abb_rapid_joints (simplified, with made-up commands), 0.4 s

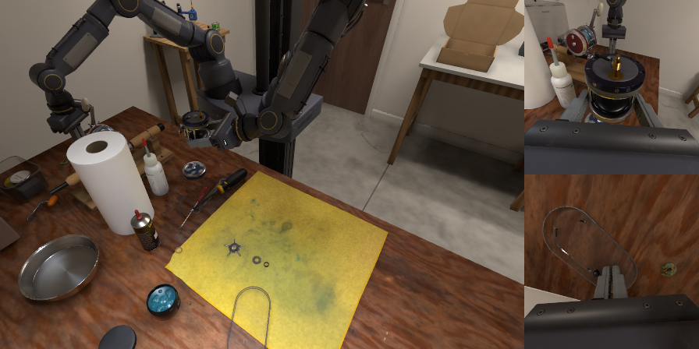R joints -3 51 -19 65 -6 62 60, 600 -293 13, 0 -1 -100, 91 41 0, 3. L joints 26 26 10 115 62 55 42, 459 124 126, 30 -89 -34, -95 -32 0, 69. Torso joints 529. Base. Camera 898 632 594, -60 -41 -69, -56 83 0
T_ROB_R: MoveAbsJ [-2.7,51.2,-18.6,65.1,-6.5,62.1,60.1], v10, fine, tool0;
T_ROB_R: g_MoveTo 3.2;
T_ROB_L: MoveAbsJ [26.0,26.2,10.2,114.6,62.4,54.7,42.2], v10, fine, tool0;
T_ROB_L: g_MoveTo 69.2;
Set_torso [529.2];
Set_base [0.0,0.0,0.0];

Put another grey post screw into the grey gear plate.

T_ROB_R: MoveAbsJ [-4.1,48.2,-19.0,65.3,-6.8,65.1,60.3], v60, fine, tool0;
T_ROB_R: g_MoveTo 5.5;
T_ROB_L: MoveAbsJ [26.1,26.1,10.2,114.6,62.5,54.9,42.1], v10, fine, tool0;
T_ROB_L: g_MoveTo 59.4;
Set_base [0.0,0.2,0.0];
